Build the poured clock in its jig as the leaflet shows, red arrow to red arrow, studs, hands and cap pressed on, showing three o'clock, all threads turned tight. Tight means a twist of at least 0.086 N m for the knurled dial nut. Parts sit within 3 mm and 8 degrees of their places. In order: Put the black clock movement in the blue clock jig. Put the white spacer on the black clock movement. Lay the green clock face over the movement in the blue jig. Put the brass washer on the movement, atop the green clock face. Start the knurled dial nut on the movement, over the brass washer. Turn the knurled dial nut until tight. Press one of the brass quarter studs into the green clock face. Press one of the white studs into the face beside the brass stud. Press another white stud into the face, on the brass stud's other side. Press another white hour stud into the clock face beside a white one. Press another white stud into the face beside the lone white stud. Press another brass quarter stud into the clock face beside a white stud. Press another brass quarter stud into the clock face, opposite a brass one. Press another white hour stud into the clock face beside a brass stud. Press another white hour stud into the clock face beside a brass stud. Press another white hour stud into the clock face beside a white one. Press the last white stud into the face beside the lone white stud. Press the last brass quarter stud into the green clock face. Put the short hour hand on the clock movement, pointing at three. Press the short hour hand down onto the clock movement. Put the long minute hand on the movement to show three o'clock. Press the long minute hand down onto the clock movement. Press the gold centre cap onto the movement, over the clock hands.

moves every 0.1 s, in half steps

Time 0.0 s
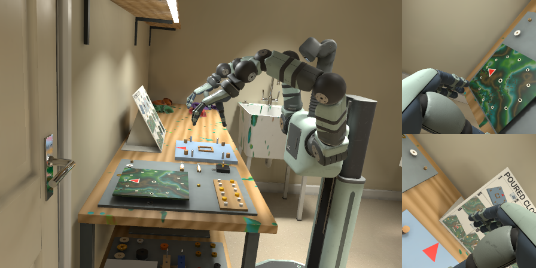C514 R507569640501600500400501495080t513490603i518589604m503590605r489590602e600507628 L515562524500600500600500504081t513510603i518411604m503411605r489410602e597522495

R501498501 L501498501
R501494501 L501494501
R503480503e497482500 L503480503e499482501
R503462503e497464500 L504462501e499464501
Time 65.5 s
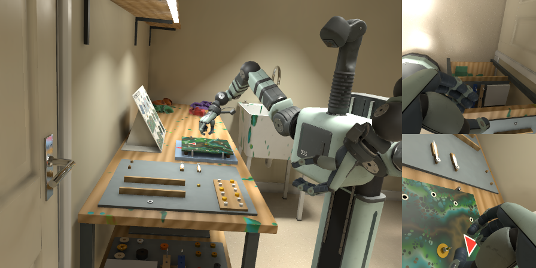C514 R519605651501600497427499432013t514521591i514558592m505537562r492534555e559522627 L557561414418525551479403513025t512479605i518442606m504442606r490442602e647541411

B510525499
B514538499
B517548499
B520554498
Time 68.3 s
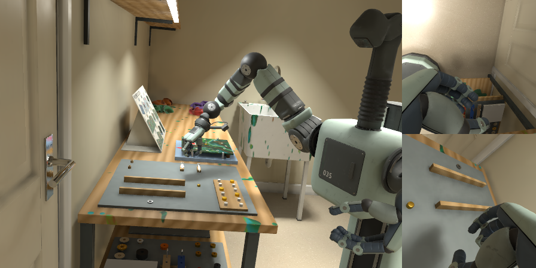C514 R502605560501600498426500432017t514519591i514560592m505537562r492534555e549512548 L557561363418524552480403513025t512479605i518442606m504442606r490442602e648541359

R454498407501498501500
R454498407
R454498407
R453498406
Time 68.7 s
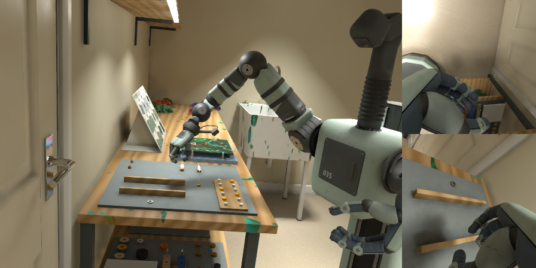C514 R491605540501600499427500432017t514519591i514560592m505537562r492534555e546512534 L557561363418524552480403513025t512479605i518442606m504442606r490442602e648541359

R453500406
R454500407
R453500409
R455504410
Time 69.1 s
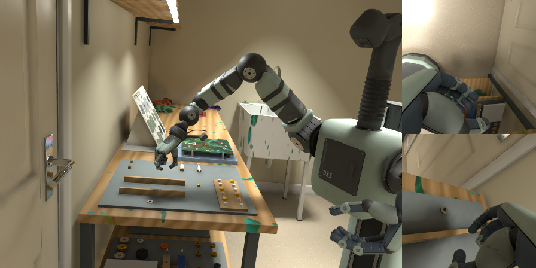C514 R481605519501600499427500432017t514519591i514560592m505537562r492534555e544514522 L557561363418524552480403513025t512479605i518442606m504442606r490442602e648541359

R459518420500500503500
R467532432
R477546454
R484552472
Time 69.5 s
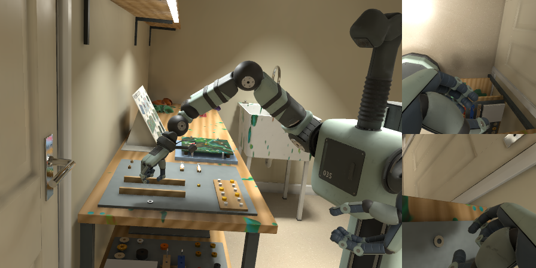C514 R473612503500600500427500432017t514519591i514560592m505537562r492534555e540520514 L557561363418524552480403513025t512479605i518442606m504442606r490442602e648541359

R494554486500500500500
R497550494
R500530500
hold
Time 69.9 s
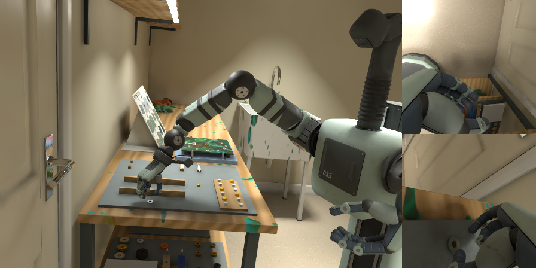C514 R472622501500600500427500432017t514519591i514560592m505537562r492534555e536527513 L557561363418524552480403513025t512479605i518442606m504442606r490442602e648541359

hold
hold
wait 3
R500500503
hold
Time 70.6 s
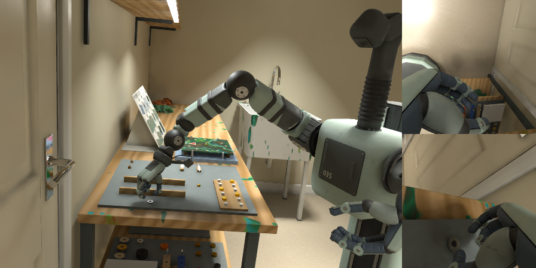C514 R472622501500600500427500432017t514519591i514560592m505537562r492534555e536527513 L558561363418524552480403513025t512479605i518442606m504442606r490442602e648541359

hold
hold
R503510500500494500500
R507520498500490500500t500502500i500498500
R506522500500492500500t500505500i500495500
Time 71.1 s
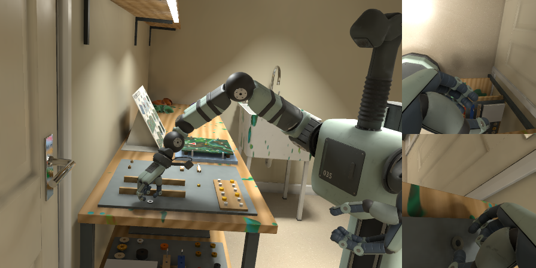C514 R472624501500600500430500429017t514519591i514560592m505537562r492534555e535529513 L558561363418524552480403513025t512479605i518442606m504442606r490442602e648541359

R501518501i500494500
Ri501494500
R503502503i501495500
Rt500502500i501495500
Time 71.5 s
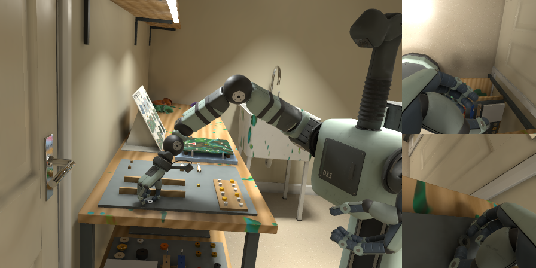C514 R472627501500600500431500428008t514524591i515553592m505537562r492534555e534530513 L558561363418524552480403513025t512479605i518442606m504442606r490442602e648541359

Rt500502500i500495500
Rt500500499i500499500
Rt500501499i500498499
Rt501503498i501497498m500500498r500500498
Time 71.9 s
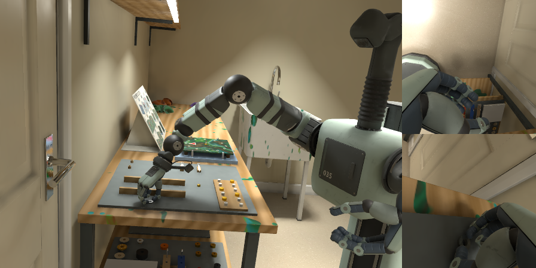C514 R472627501500600500431500428007t514524590i515551592m505537562r492534555e534530513 L558561363418524552480403513025t512479605i518442606m504442606r490442602e648541359

Rm500500497
Rt501504499i501496499r500500497
Rt500503499m500500497
Rr500500498e498498517
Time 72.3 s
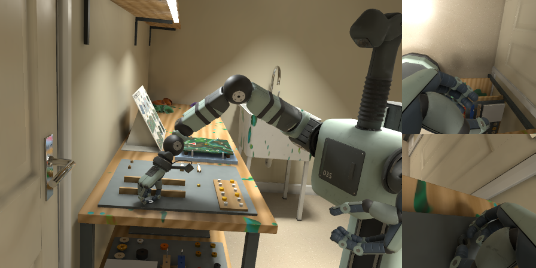C514 R472627501500600500431500428006t515525590i516551591m505537559r492534552e534530513 L558561363418524552480403513025t512479605i518442606m504442606r490442602e648541359

Rm500500498r500501498e498490541
R500502503e498490552
Re498492555
Rt500504498i500495498m500500499r500500499e498496555
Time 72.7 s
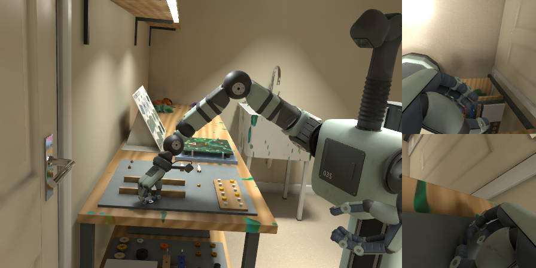C514 R472627501500600500431500428006t515525590i516551592m505537557r492535550e534527524 L558561363418524552480403513025t512479605i518442606m504442606r490442602e648541359

Re498500555
Rt500505498i500494498m500500498r499500498e500506557
Re500510557
Rt500506497i501493497m500500498r500501498e500514554
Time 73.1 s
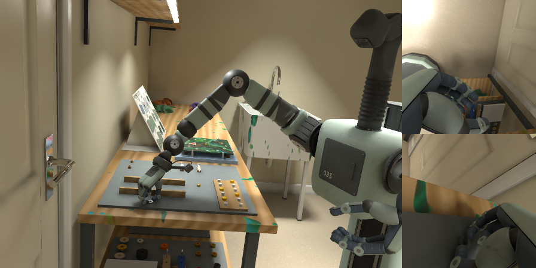C514 R472627501500600500431500428006t515525591i515551592m505537555r491535549e534528536 L558561363418524552480403513025t512479605i518442606m504442606r490442602e648541359

Re500518551
Re500522551
Rm500501499e500526548
Re501528544
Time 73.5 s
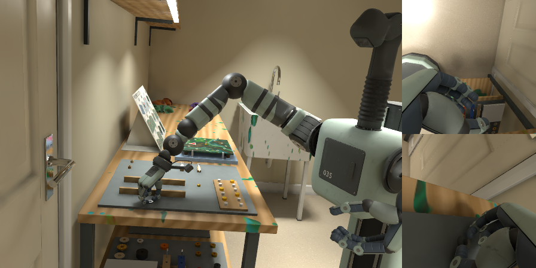C514 R472627501500600500431500428006t515525591i515551592m505537554r492536548e534532548 L558561363418524552480403513025t512479605i518442606m504442606r490442602e648541359

Re501532541
Re501536541
Re500536535
Re500536530
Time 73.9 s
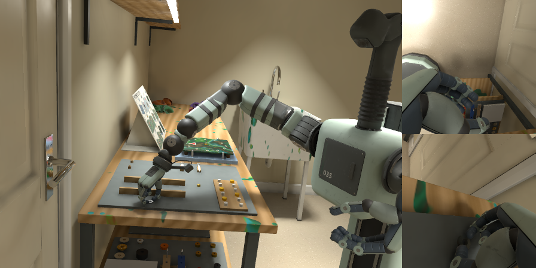C514 R472626501500600500431500428007t515525590i515551592m505538553r492536548e535539556 L558561363418524552480403513025t512479605i518442606m504442606r490442602e648541359

Re500538527
Re500540524
Re500540521
R503504503e499540518
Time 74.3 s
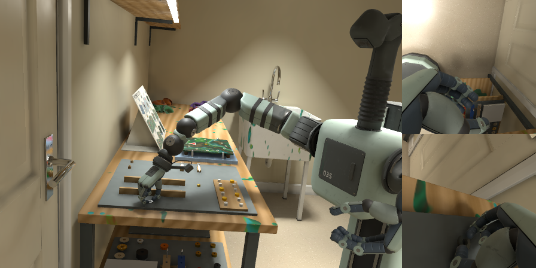C514 R472626501500600500431500428007t515525590i515551592m505538553r492536548e535547562 L558561363418524552480403513025t512479605i518442606m504442606r490442602e648541359

Re498536511
Re498538509
Re499542510
R501502501e500534508
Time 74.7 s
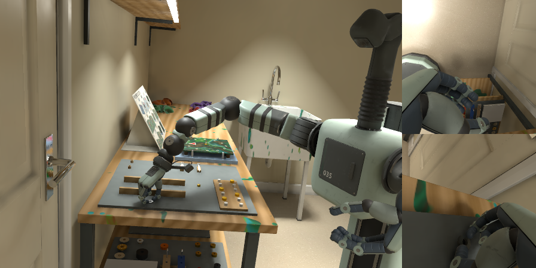C514 R472626501500600500431500428007t515525590i515551592m505538553r492536548e535555566 L558561363418524552480403513025t512479605i518442606m504442606r490442602e648541359

R501494501e500514503
R501484501e501496501
R501462499
R503444500
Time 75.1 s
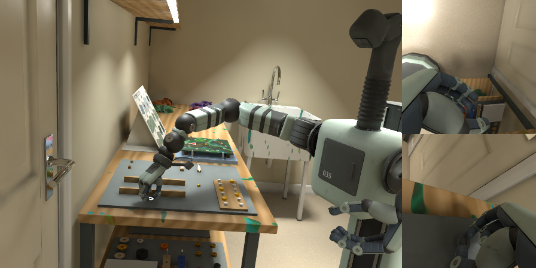C514 R472623501500600500431500428007t514525590i515551592m505538553r492536548e536555566 L557561363418524552480403513025t512479605i518442606m504442606r490442602e648541359

R506424511
R510412525
R517428553
R527454581499498499500
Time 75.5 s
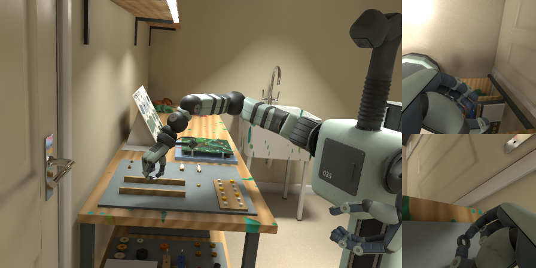C514 R474606507499600500431500428007t514525590i515551592m505538553r492536548e540549571 L558561363418524552480403513025t512479605i518442606m504442606r490442602e648541359

R532478599
R533492603500498500500
R533500603501496499500
R532500602
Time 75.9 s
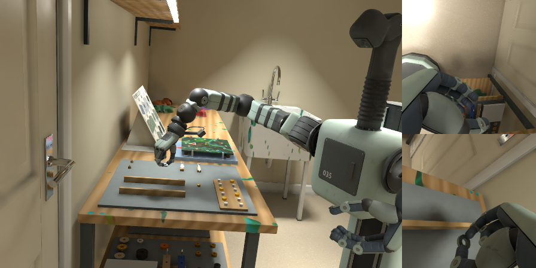C514 R481603529500600500433500426007t514525590i515551592m505538553r492536548e552554585 L557561363418524552480403513025t512479605i518442606m504442606r490442602e648541359

R533500600500498500500
R533500600500498500500
R532500602
R533498600501498499500
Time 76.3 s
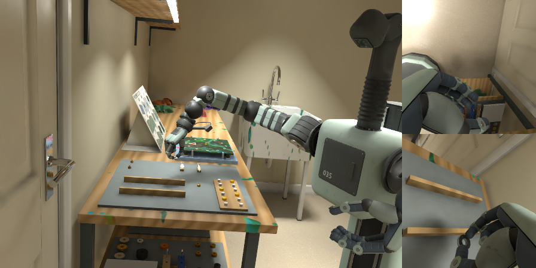C514 R487604549500600499433499425007t514525590i515551592m505538553r492536548e563561593 L557561363418524552480403513025t512479605i518442606m504442606r490442602e648541359

R533498600501496499500
R533500597
R525500574
R517498550
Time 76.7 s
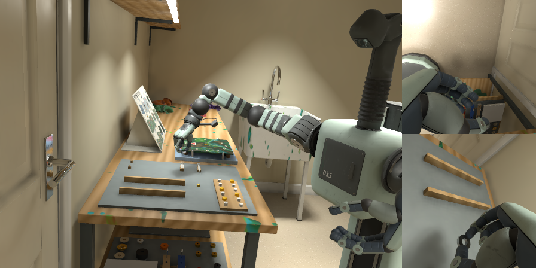C514 R494604571500600499435500424007t514525590i515551592m505538553r492536548e568565595 L557561363418524552480403513025t512479605i518442606m504442606r490442602e648541359

R512498538501498501500
R513500533
R511498532
R513498536
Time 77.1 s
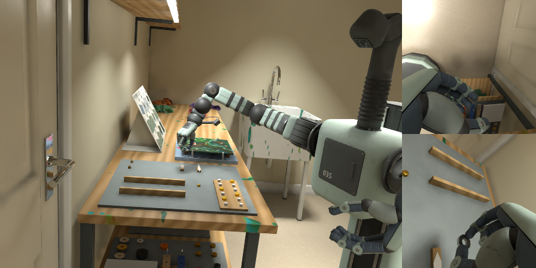C514 R496604580500600500435500424007t514525590i515551592m505538553r492536547e570563596 L557561363418524552480403513025t512479605i518442606m504442606r490442602e648541359

R515500543
R518500552
R520498556500498500500
R518498552
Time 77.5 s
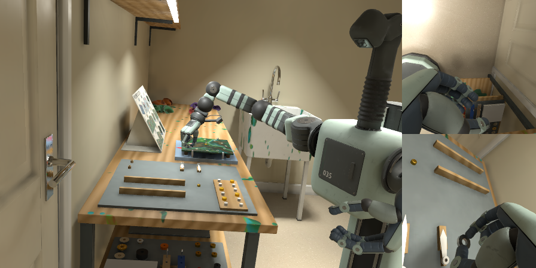C514 R500604590500600500436499423007t514525590i515551592m505538553r492536547e572558597 L557561363418524552480403513025t512479605i518442606m504442606r490442602e648541359

R516500542
R516500536
R512500538501502501500e508460497
R512500538501500499500t500505498i502492496r500500499e514438494
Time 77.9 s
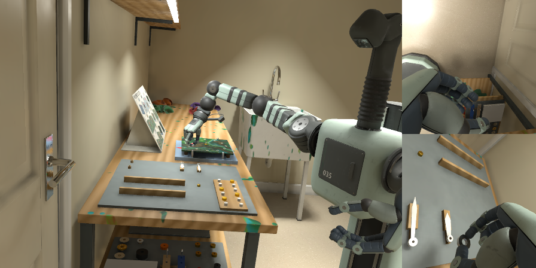C514 R502604599499600500436499423007t514525590i515551592m505538553r492536548e572552596 L557561363418524552480403513025t512479605i518442606m504442606r490442602e648541359

R514498535501498499500e504448490
R520500553500498500500e491464486
R528500582499498501500e479474484
R533500600501498501500e472490483
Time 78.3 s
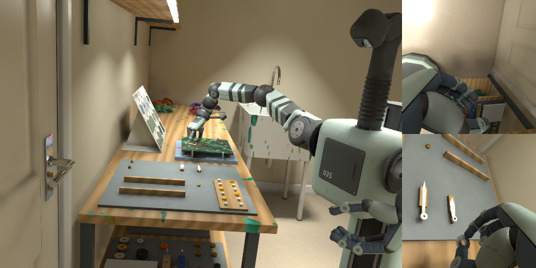C514 R506604612500600499437499422007t514525591i516550592m505538553r492536547e571542593 L557561363418524552480403513025t512479605i518442606m504442606r490442602e648541359

R533498603501498501500e471518493
R530498586e476538500
R523498564500498500500e479550502
R515498552501496501500e479570505
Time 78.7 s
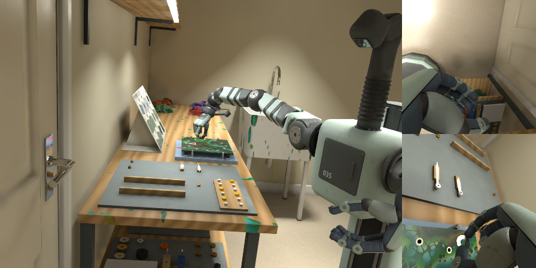C514 R512603631500600499438499421007t514525591i516550592m505538553r492536547e565549592 L557561363418524552480403513025t512479605i518442606m504442606r490442602e648541359

R513500536
R515502519
R507498507500502500500
Re497524500
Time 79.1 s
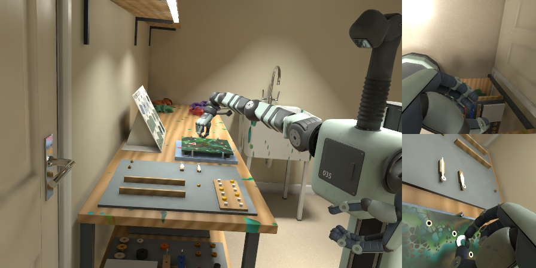C514 R514604636500600500439500421007t514525591i516550592m505538553r492536547e564559593 L557561363418525552480403513025t512479605i518442606m504442606r490442602e648541359

hold
hold
hold
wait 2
R501496499 L501498499
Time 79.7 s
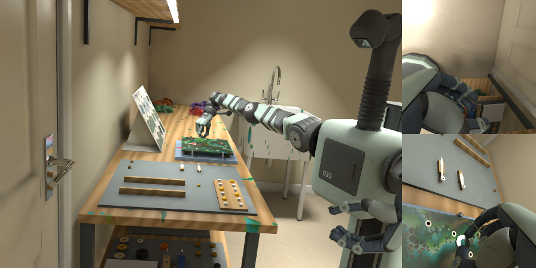C514 R514604636500600500438500421007t514525591i516550592m505538553r492536547e563561593 L557561363418524552480403513025t512479605i518442606m504442606r490442602e648541359

R503488500e500490500 L501490499e500488500
R503476500e500478500 L503478500e500476500
R503464500e500468500 L506464500e500466500
R504454498e500462500 L504456498e497460500
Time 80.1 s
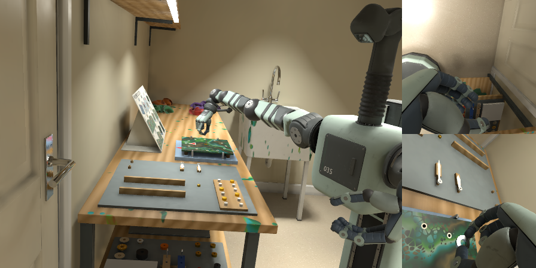C514 R514599636500600500438500421007t514525591i516550592m505538553r492536547e563557593 L557556363418524552480403513025t512479605i518442606m504442606r490442602e648536359

R501452499e500458500 L501452499e496456502
R501454499e499458499 L501454499e497456500
R503456500e500458500 L503458500e500458500
R503454500e500456500 L503458500e500456500
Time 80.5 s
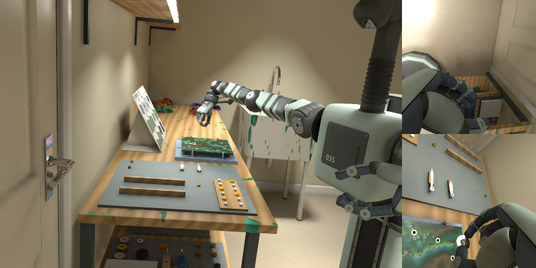C514 R514589636500600500438500421007t514525591i516550592m505538553r492536547e563548593 L557546363418525552480403513025t512479605i518442606m504442606r490442602e647527360

R503456500e500456500 L504456498e500456500
R501456499e500456500 L504458498e500458500
R501458499e500458500 L503460497e500460500
R503458500t501506498i500493496e500460500 L501460499e499460499
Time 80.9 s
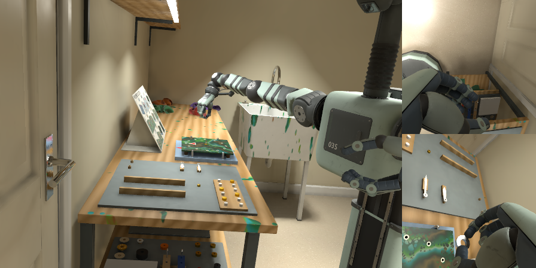C514 R514579636500600500438500421007t514525591i516550592m505538553r492536547e563538593 L557537363418524552480403513025t512479605i518442606m504442606r490442602e647517360

R503456500e500458500 L503458500e497458500
R503456500e500458500 L503456500e500456500
R503454500e500456500 L504456498e500456500
R504454498e500456500 L504456498e500456500
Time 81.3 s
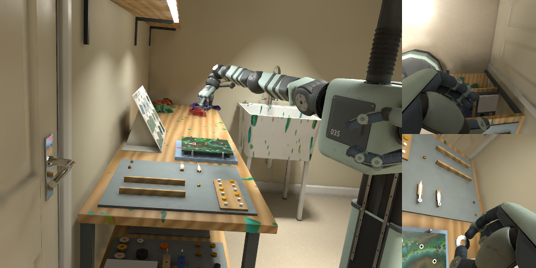C514 R514570636500600500438500421007t515524592i515550591m505538553r492536547e563529593 L557527363418524552480403513025t512479605i518442606m504442606r490442602e647508360

R503458497e500458500 L503460500e500458500
R501466499e501462501 L503466500e501464499
R503476500e501470501 L504478498e501474499
L503490500
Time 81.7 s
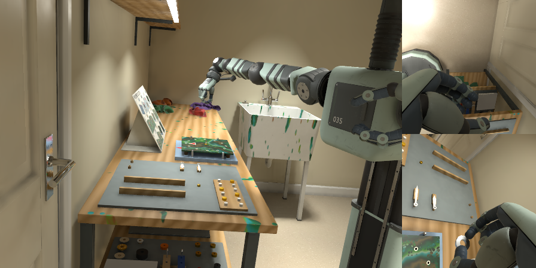C514 R514563636500600500438500421007t515524592i515550591m505538553r492536547e563521593 L557520363418524552480403513025t512479605i518442606m504442606r490442602e648500359

hold
hold
hold
hold
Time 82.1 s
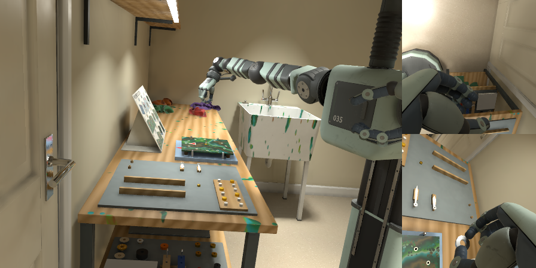C514 R514563636500600500438500421007t515524592i515550591m505538553r492536547e564520593 L557520363418524552480403513025t512479605i518442606m504442606r490442602e648500359

L504498498
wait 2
Re501488501 Le499500501
R506502497500498500500
R521512500
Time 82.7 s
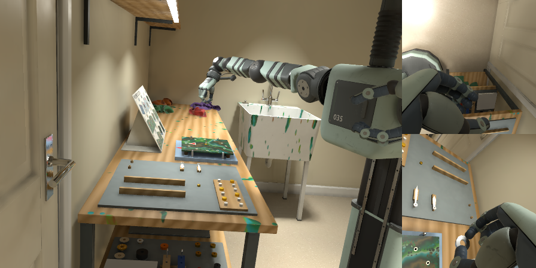C514 R514563636500600500439500421007t515524592i515550591m505538553r492536547e564519593 L557520363418524552480403513025t512479605i518442606m504442606r490442602e648500359

R536524503t501507496i501495497e523458507 Le496502502
R540524504501502501500e526438507
R551524506e523460507
R553532505e517494508
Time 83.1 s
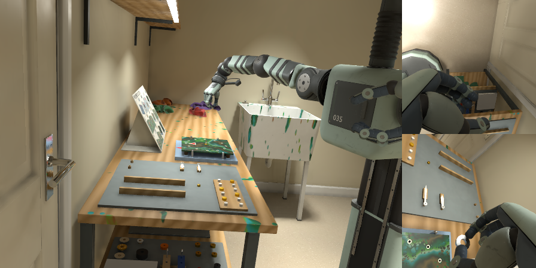C514 R521568637499600500439499421007t515525591i515550591m505538553r492536547e568514595 L557520363418524552480403513025t512479605i518442606m504442606r490442602e648500359

R563544508e519510509
R570552509
R557544506
R543530504
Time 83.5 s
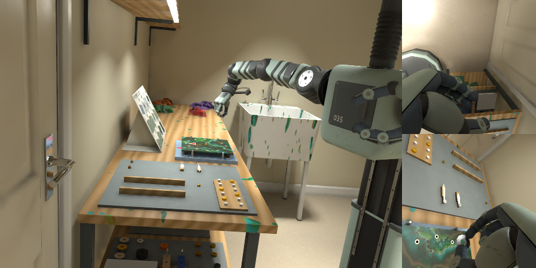C514 R534578639499600500439500421007t515525591i515550591m505538553r492536547e571518596 L557520363418524552480403513025t512479605i518442606m504442606r490442602e648500359

R537522504
R536522503
R536522503
R537526504
